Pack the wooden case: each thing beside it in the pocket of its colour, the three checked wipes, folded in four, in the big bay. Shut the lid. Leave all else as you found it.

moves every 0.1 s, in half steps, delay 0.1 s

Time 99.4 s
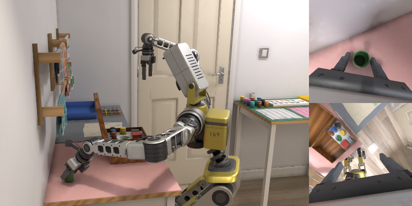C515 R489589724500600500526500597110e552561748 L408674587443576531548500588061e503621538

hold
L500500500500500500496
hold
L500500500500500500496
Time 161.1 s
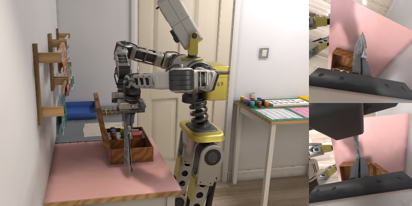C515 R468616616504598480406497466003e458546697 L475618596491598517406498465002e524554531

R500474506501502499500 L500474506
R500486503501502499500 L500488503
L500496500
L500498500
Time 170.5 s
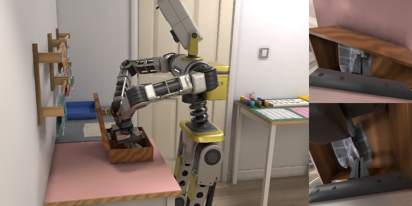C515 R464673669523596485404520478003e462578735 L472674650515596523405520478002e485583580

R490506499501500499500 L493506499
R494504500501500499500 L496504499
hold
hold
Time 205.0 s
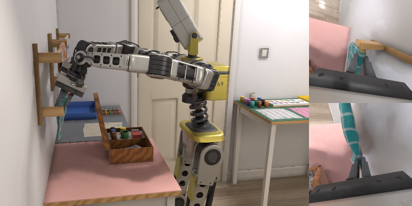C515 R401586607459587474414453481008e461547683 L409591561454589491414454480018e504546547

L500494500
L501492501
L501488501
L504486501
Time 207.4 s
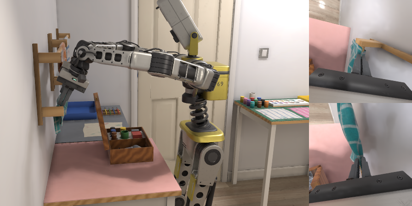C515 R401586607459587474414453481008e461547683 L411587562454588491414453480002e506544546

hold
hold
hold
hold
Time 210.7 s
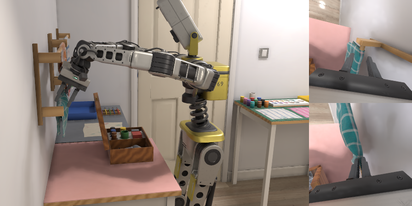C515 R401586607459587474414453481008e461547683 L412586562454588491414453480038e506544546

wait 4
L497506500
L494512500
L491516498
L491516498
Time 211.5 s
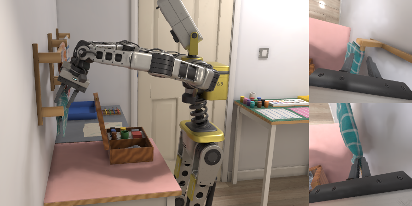C515 R401586607459587474414453481008e461547683 L411588562454588491414453480038e506545546

L493516499e496500504
L493514499
L493508499
L496508499
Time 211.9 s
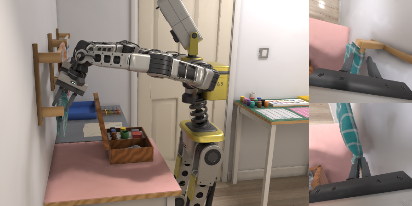C515 R401586607459587474414453481008e461547683 L410591561454588491414453480038e504545547

L497504500
hold
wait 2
L500500500500500500462
hold
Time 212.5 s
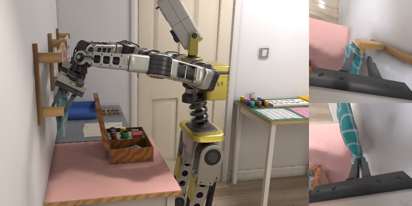C515 R401586607459587474414453481008e461547683 L409591561454588491414453480038e504545547

hold
hold
hold
hold
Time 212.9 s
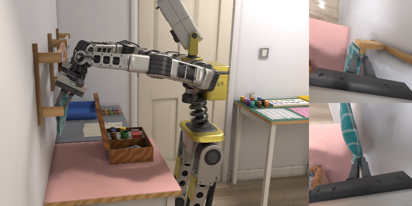C515 R401586607459587474414453481008e461547683 L409591561454588491414453480018e504545547

hold
L501496501
L503494500
L504492501
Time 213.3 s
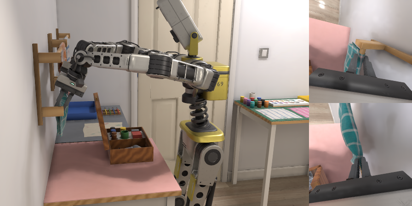C515 R401586607459587474414453481008e461547683 L409591561454588491414453480018e504545547

L504490501
L506488503
L507484501
L507484501
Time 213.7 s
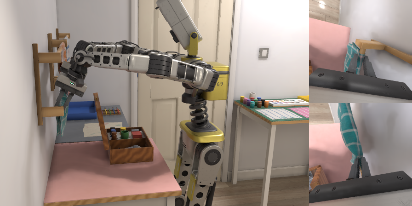C515 R400587607459587474414453481008e461547683 L409591561454588491414453480018e505545547

L509484502
L507484501
L506486503
R501500501 L504492501
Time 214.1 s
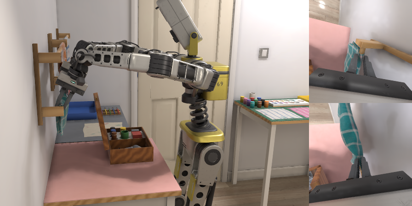C515 R401586607459587474414453481008e461546683 L411588562454588491414453480005e505544547

L499504499
hold
L503498500
L503496500
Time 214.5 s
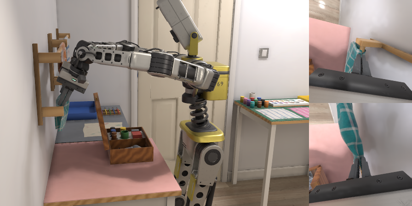C515 R401586607459587474414453481008e461547683 L411588562454588491414453480002e506544546

hold
hold
L500498500
hold
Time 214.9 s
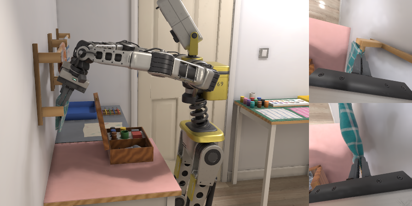C515 R401586607459587474414453481008e461547683 L411587562454588491414453480002e506544546

hold
hold
hold
hold
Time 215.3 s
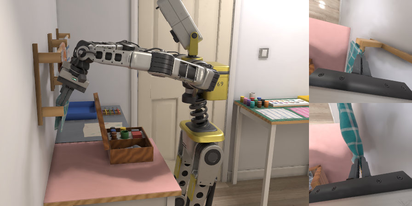C515 R401586607459587474414453481008e461547683 L411587562454588491414453480002e506544546

hold
hold
hold
hold
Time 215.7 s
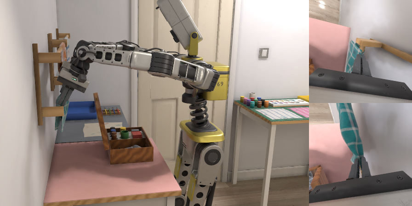C515 R401586607459587474414453481008e461547683 L411587562454588491414453480002e506544546

hold
hold
hold
R503498500 L503496500
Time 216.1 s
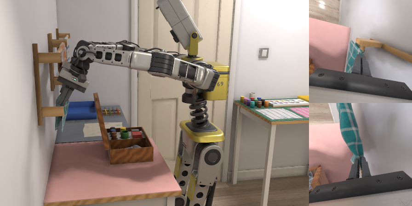C515 R401586607459587474414453481008e461547683 L411587562454588491414453480002e506544546

R504494501 L506494500
R507490501 L507490501
R510488501 L510488501
R513488504500500503500 L511486502499502501500
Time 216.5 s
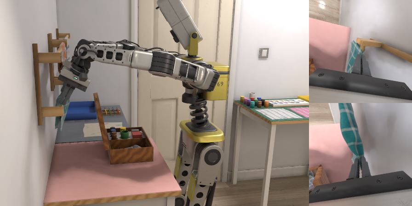C515 R402585608459587474414453481008e461545684 L413585562454588491414453480002e507543546

R516486504 L516484504
R520484502 L520482502
R526482502 L524482500501500501500
R534482504500502500500 L531482501
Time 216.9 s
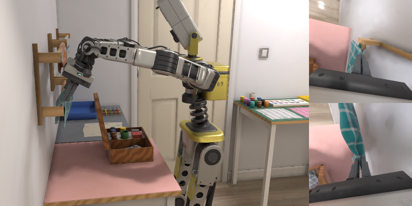C515 R407581608457587474414452481008e461543687 L417581562453588491414452481002e511541543

R543482504 L540480504501502499500
R548482503501502499500 L547480505e537488480
R554482503e508472515 L551482503501502499500e541488478
R560482503501502499500 L554482500501504499500
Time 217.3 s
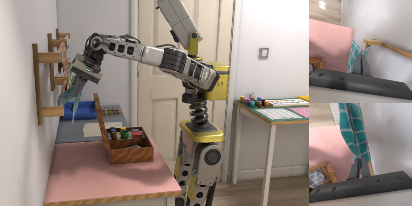C515 R417577609457587475414452482008e462538691 L427577563453588493414452482002e518539539

R563484506501506496500 L555484502503506497500
R565490506502508491500 L554490503501508496500
R570494504504512490500 L551496503501512493500
R572500504505516488500 L548500501502516491500
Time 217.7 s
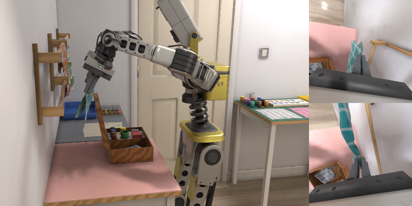C515 R432575610460589479411457487008e463533693 L439575564455589496412455487002e527540534

R575506504505518486500e512480487 L544504499501518490500
R574512502505522483500e512484484 L537512501501522490500
R568518503503524481500e509494481 L531518501501524487500
R562524500502526480500e505502480 L521524500501524487500
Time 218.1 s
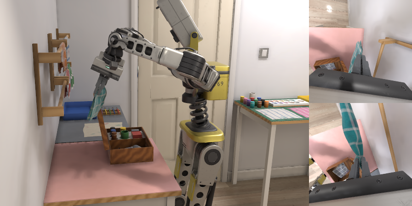C515 R448577610468594488405468501008e466530689 L447577564462593504407462501002e531543531

R554526498502526480500e502506480 L511526499499526489500
R548530495502526480500e501510482 L506530500498526487500
R544532494499528480500 L501532501498526487500
R541532494499528480500 L496532502497526489500
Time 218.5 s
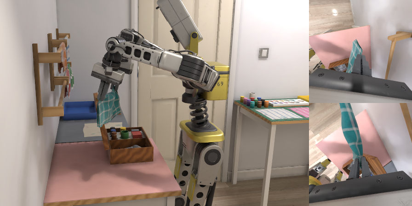C515 R459583610480598493404482521008e466532685 L449583564472596510406471520002e530545531

R539532493498526482500 L496534502497526489500
R539534490496526480500 L497534503497526489500
R538536488495526482500 L497534503495526490500e478500510
R538536486495526482500 L497536503495528490500
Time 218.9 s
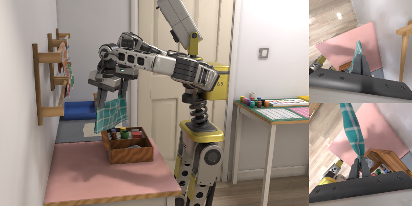C515 R467591607493600494408496540008e465537683 L448591564483598511410480539002e525546533

R537538483495526482500 L499538501495528490500
R539544476492528482500 L501544499492526490500
R538550473491528483500e495524487 L501550496492526490500
R540554468492526485500 L501554493492526490500
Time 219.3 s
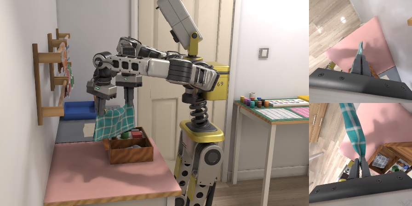C515 R476601602505599489419510558008e463542680 L448600564492599509419488558002e520548534

R539558463489526485500 L502558491490528491500
R539562460488528486500 L504562490488528492500
R538562459488526486500 L505562488490528493500
R535560459488526486500 L507560490490526493500e487514505
